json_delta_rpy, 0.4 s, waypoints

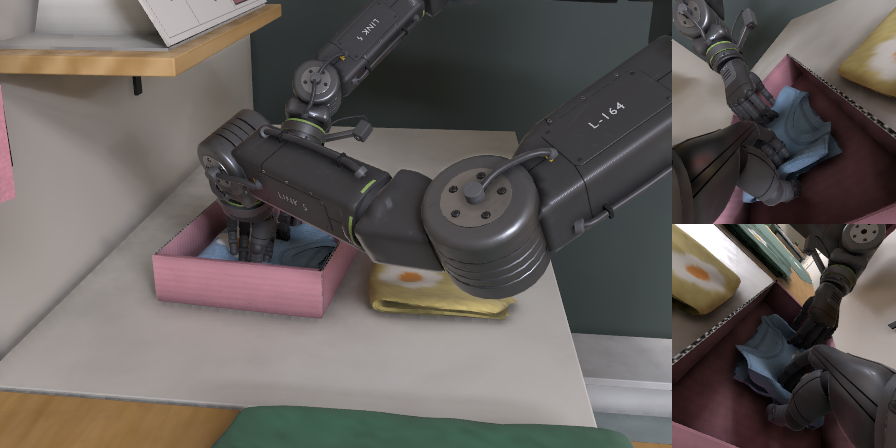R 581 3 26, 6 1 -100, 17 99 2, 27, tips 13 20 104, 17 60 105, 4 59 105, -11 59 102, -23 61 92. L 581 135 25, 9 3 -100, -18 98 1, 28, tips 13 -20 105, 18 -63 105, 3 -59 105, -11 -59 102, -23 -61 92. Base. Camera 264 964 429, 24 -90 -37, -97 -25 -1

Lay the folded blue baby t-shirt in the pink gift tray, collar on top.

{"right": {"position": {"x": -0.2, "y": -4.4, "z": 3.9}, "rotation": {"roll": -3.5, "pitch": -0.3, "yaw": 0.0}, "thumb": {"thumb_x": 0.0, "thumb_y": -0.7, "thumb_z": 0.2}, "index": {"index_x": 1.0, "index_y": -1.0, "index_z": 0.0}, "middle": {"middle_x": 0.0, "middle_y": 0.3, "middle_z": 0.0}, "ring": {"ring_x": -0.6, "ring_y": -1.7, "ring_z": 0.9}, "little": {"little_x": 0.0, "little_y": 0.1, "little_z": 0.0}}, "left": {"position": {"x": -0.3, "y": 4.3, "z": 4.4}, "rotation": {"roll": 3.3, "pitch": -0.6, "yaw": -0.1}, "grip": 0.32, "thumb": {"thumb_x": -0.1, "thumb_y": -0.1, "thumb_z": 0.0}, "index": {"index_x": 0.0, "index_y": 5.0, "index_z": 0.0}, "middle": {"middle_x": -0.1, "middle_y": 0.1, "middle_z": -0.2}, "ring": {"ring_x": 0.0, "ring_y": -0.1, "ring_z": 0.0}, "little": {"little_x": 0.0, "little_y": -0.1, "little_z": 0.0}}, "base": {"forward": 0.2, "left": 0.5, "turn_left": 0.0}}
